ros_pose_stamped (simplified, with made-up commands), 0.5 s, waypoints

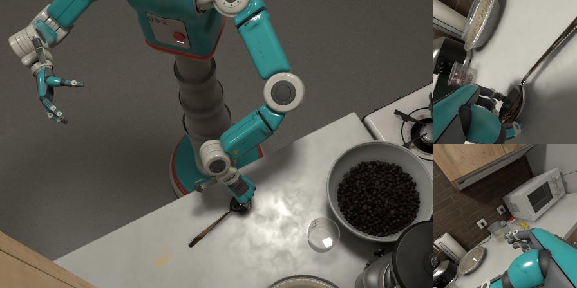R 343 -92 1226, 8 99 -14, 99 -10 -11, 63, tips 10 -8 81, 14 69 82, 3 70 83, -8 70 80, -19 69 68. L 346 248 924, -15 -2 -99, -48 -87 9, 16, tips 10 -17 82, 10 -58 84, 4 -29 45, -7 -27 40, -14 -27 37. Camera 714 423 2162, -36 -20 -91, -32 94 -9
right_pose: {position: {x: 0.3431, y: -0.0916, z: 1.2261}, orientation: {x: -0.583, y: -0.480, z: -0.457, w: 0.470}}
right_gripper: {position: 0.0634}
right_thumb: {thumb_x: 0.0098, thumb_y: -0.0076, thumb_z: 0.0813}
right_index: {index_x: 0.0139, index_y: 0.0694, index_z: 0.0821}
right_middle: {middle_x: 0.0026, middle_y: 0.0698, middle_z: 0.0827}
right_ring: {ring_x: -0.0083, ring_y: 0.0701, ring_z: 0.0803}
right_little: {little_x: -0.0186, little_y: 0.0686, little_z: 0.0676}
left_pose: {position: {x: 0.3455, y: 0.2484, z: 0.9241}, orientation: {x: 0.965, y: -0.253, z: -0.072, w: 0.028}}
left_gripper: {position: 0.0158}
left_thumb: {thumb_x: 0.0101, thumb_y: -0.0175, thumb_z: 0.0816}
left_index: {index_x: 0.0100, index_y: -0.0576, index_z: 0.0837}
left_middle: {middle_x: 0.0040, middle_y: -0.0288, middle_z: 0.0452}
left_ring: {ring_x: -0.0066, ring_y: -0.0275, ring_z: 0.0402}
left_little: {little_x: -0.0144, little_y: -0.0266, little_z: 0.0365}

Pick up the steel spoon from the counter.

right_pose: {position: {x: 0.3430, y: -0.0918, z: 1.2261}, orientation: {x: -0.583, y: -0.480, z: -0.458, w: 0.470}}
left_pose: {position: {x: 0.3557, y: 0.2381, z: 0.9238}, orientation: {x: 0.908, y: -0.417, z: -0.049, w: -0.016}}
left_gripper: {position: 0.0119}
left_thumb: {thumb_x: 0.0102, thumb_y: -0.0206, thumb_z: 0.0812}
left_index: {index_x: 0.0109, index_y: -0.0545, index_z: 0.0836}
left_middle: {middle_x: 0.0039, middle_y: -0.0287, middle_z: 0.0457}
left_ring: {ring_x: -0.0067, ring_y: -0.0273, ring_z: 0.0405}
left_little: {little_x: -0.0142, little_y: -0.0266, little_z: 0.0365}
